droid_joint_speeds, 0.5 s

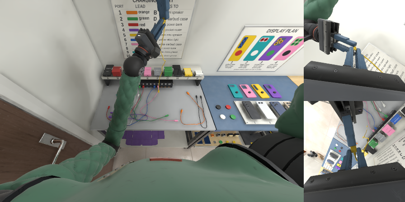R joints 133 37 -114 110 124 -96 -64, 649 -151 1398, -13 -18 -98, 78 58 -21, 15. L joints 23 -1 -33 131 18 -28 -74, 630 -136 1374, 58 -64 50, 15 -52 -84, 8. Torso joints 800. Base. Head -9 54. Camera 134 -15 1549, 57 -9 -82, -16 -99 0

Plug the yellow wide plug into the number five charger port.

[0.00, 0.00, 0.00, 0.00, 0.00, 0.00, 0.00, 1.00, 0.00, 0.00, 0.00, 0.00, -0.01, 0.00, 0.00, 0.81, 0.000, 0.000, 0.000, 0.000, 0.00, 0.00]
